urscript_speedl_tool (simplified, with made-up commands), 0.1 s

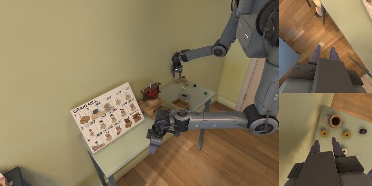R 262 834 1333, 8 98 18, 93 0 -38, 43. L -1 741 538, -25 97 5, 19 0 98, 34. Base. Camera 908, -5 59 80, 100 9 0

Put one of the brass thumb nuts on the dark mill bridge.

right: speedl(in_tool([0.031, -0.004, 0.076, 0.00, 0.03, -0.06]), a=5)
right: rq_move(138)
left: speedl(in_tool([0.000, 0.000, 0.000, 0.00, 0.00, 0.00]), a=5)
left: rq_move(162)
set_base([0.000, 0.000, 0.00])
